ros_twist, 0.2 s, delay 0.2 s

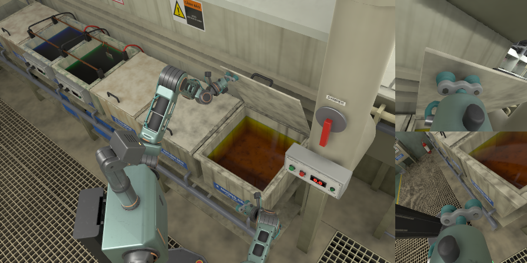R 461 136 968, -44 70 -56, 89 44 -15, 40. L 512 660 1300, 84 53 11, 51 -85 13, 40. Camera 374 -637 2449, -4 65 -76, 99 -8 -12

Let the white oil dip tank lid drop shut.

right_twist: {linear: {x: -0.002, y: -0.002, z: 0.002}, angular: {x: 0.00, y: 0.00, z: 0.00}}
right_gripper: {position: 0.040}
left_twist: {linear: {x: 0.139, y: 0.151, z: 0.080}, angular: {x: 0.06, y: -0.17, z: 0.25}}
left_gripper: {position: 0.000}
